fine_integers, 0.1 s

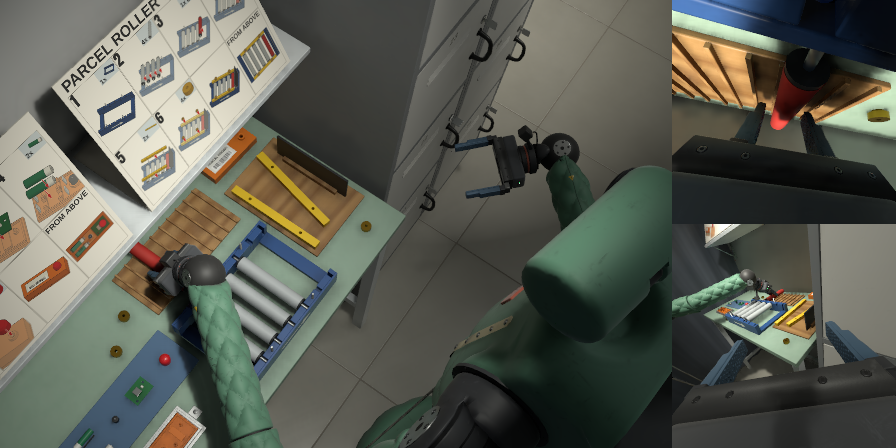R 423 -386 197, 64 75 -19, 76 -65 -2, 110. L 813 197 39, 68 7 -73, -11 99 0, 50. Base. Camera 129 505 1742, 25 -35 -90, -75 -66 5
42258,-38568,19726,-18946,-8526,-15519,11000,81348,19670,3935,-1326,23860,504,5021,0,0,0

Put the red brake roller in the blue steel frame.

42206,-38568,19743,-18935,-8515,-15524,11000,82028,19724,3292,-1328,23855,495,5021,-4,-10,-2
